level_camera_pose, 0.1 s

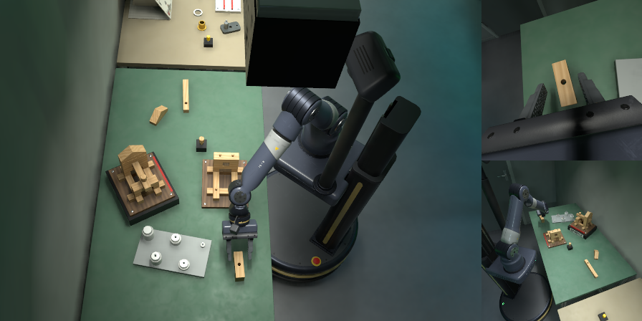R 113 1540 547, 6 75 -66, -100 0 -9, 56. Base. Camera 1620, 7 86 51, 100 -8 0
R528885387506575434400500491056 B500500500

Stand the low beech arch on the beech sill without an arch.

R528886386506575434400500491056
